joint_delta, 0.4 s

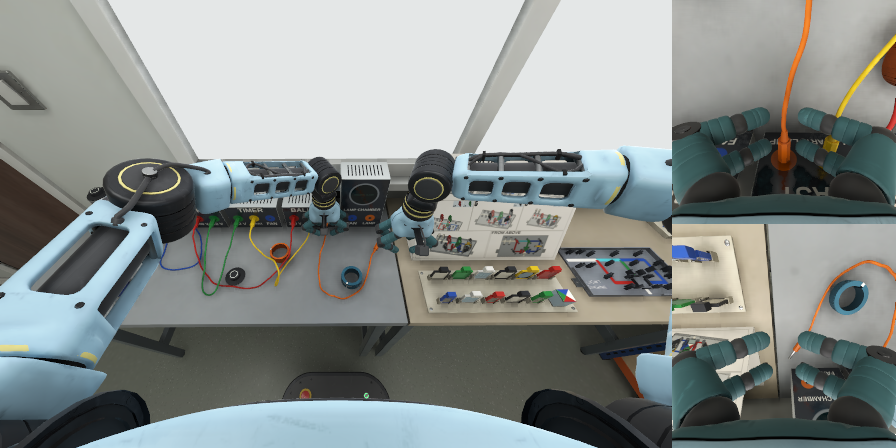R joints 106 46 -116 115 95 -73 -23, 421 -160 125, 0 0 -100, 1 100 0, 23, tips 19 -20 109, 19 20 109, -19 20 109, -19 -19 109. L joints 87 9 -112 66 95 -68 -33, 534 29 36, 3 0 -100, -1 100 0, 24, tips 19 20 109, 19 -20 109, -19 -20 109, -19 20 109. Torso joints 678. Base. Head 0 52. Camera 129 -1 591, 61 0 -79, 0 -100 0

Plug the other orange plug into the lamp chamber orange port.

R483410512396530507633501t500499500i500500500m500500500r500500500 L607616507768513466630499t500500500i500500500m500500500r500500500 B500500500 E499500
